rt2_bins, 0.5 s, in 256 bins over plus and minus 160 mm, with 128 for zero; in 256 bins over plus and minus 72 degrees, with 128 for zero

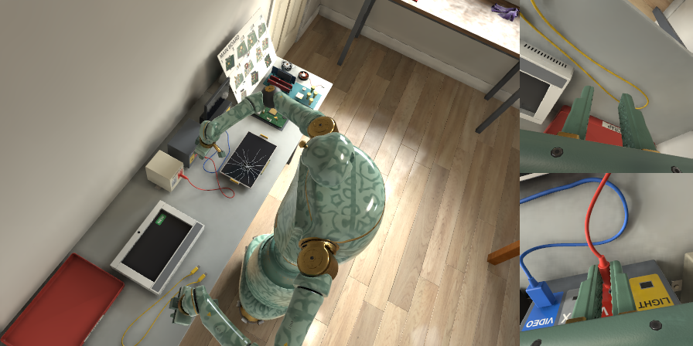R 492 -288 55, 13 -5 -99, 35 94 0, 11. L 453 383 142, 34 0 -94, 0 100 0, 29. Base. Camera 350 618 1525, -7 -51 -86, -98 -12 15

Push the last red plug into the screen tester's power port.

0 132 126 128 127 128 127 255 128 128 128 128 128 128 187 128 128 128
